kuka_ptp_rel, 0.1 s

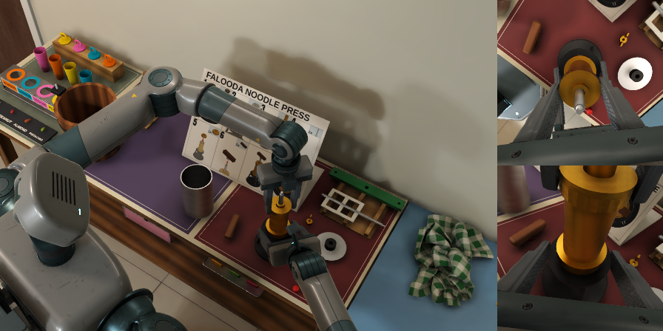R joints 56 56 -75 121 -117 33 5, 588 -110 864, 41 71 -58, 86 -50 0, 89. L joints 96 2 -90 82 -84 91 141, 589 -108 979, 0 0 -100, 87 -50 0, 58. Torso joints 666. Base. Camera -99 -612 2198, 46 42 -78, 69 -72 2

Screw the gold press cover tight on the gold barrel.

R: GRIP(79.8)
L: PTP_REL {A1 -0.11, A2 -0.02, A3 0.16, A4 -0.06, A5 -0.20, A6 0.20, A7 -6.43}
L: GRIP(46.9)
